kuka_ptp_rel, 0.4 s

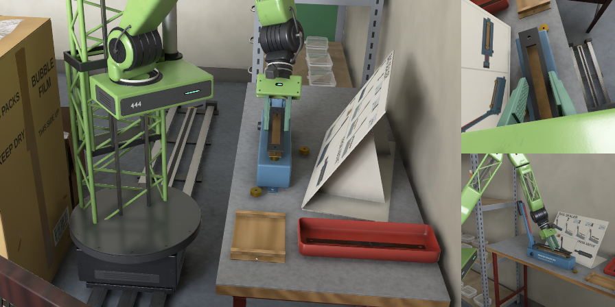R joints -14 30 131 -98 28 -33, 727 53 96, 45 -37 -82, -64 -77 0, 38. Torso joints 560. Base. Camera 1802 -841 757, -72 51 -46, 57 82 2

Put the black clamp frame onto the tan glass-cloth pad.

PTP_REL {A1 0.00, A2 0.36, A3 0.11, A4 -0.84, A5 0.07, A6 0.96}
GRIP(26.6)
